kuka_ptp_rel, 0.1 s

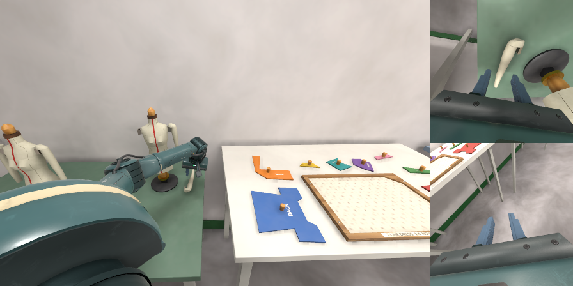R joints -47 24 57 132 -113 54 -17, 294 -492 904, 81 -7 -58, -8 -100 1, 32. L joints 45 56 -45 60 -132 77 -138, 502 587 784, 8 33 -94, -69 70 19, 44. Torso joints 370. Base. Head 43 29. Camera 96 62 1325, 64 60 -49, 68 -73 0

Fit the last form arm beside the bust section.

L: PTP_REL {A1 0.03, A2 -0.89, A3 -0.31, A4 -2.31, A5 -0.16, A6 -1.60, A7 -0.83}
